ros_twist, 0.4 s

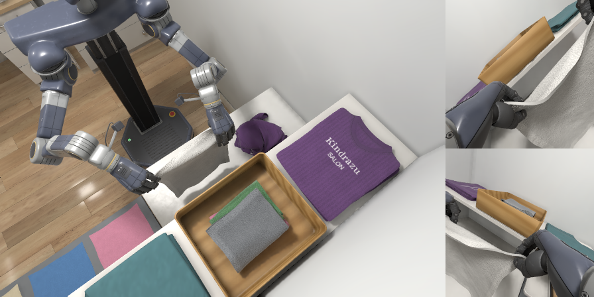R 633 -131 428, 19 36 -91, 94 20 28, 0, tips 16 43 123, 21 56 125, 4 55 124, -12 51 122, -28 53 109. L 633 130 380, 26 -5 -96, -94 20 -27, 0, tips 17 -42 123, 22 -58 126, 4 -54 125, -12 -49 122, -28 -51 109. Base. Camera 959 -88 1286, -30 21 -93, 58 81 0

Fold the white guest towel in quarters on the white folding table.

right_twist: {linear: {x: -0.001, y: 0.004, z: -0.018}, angular: {x: 0.00, y: 0.00, z: 0.00}}
right_gripper: {position: 0.000}
right_thumb: {thumb_x: 0.000, thumb_y: 0.000, thumb_z: 0.000}
right_index: {index_x: 0.000, index_y: 0.000, index_z: 0.000}
right_middle: {middle_x: 0.000, middle_y: 0.000, middle_z: 0.000}
right_ring: {ring_x: 0.000, ring_y: 0.000, ring_z: 0.000}
right_little: {little_x: 0.000, little_y: 0.000, little_z: 0.000}
left_twist: {linear: {x: -0.001, y: -0.002, z: -0.029}, angular: {x: 0.00, y: 0.00, z: 0.00}}
left_gripper: {position: 0.000}
left_thumb: {thumb_x: 0.000, thumb_y: 0.000, thumb_z: 0.000}
left_index: {index_x: 0.000, index_y: 0.000, index_z: 0.000}
left_middle: {middle_x: 0.000, middle_y: 0.000, middle_z: 0.000}
left_ring: {ring_x: 0.000, ring_y: 0.000, ring_z: 0.000}
left_little: {little_x: 0.000, little_y: 0.000, little_z: 0.000}
cmd_vel: {linear: {x: 0.000, y: 0.000}, angular: {z: 0.000}}
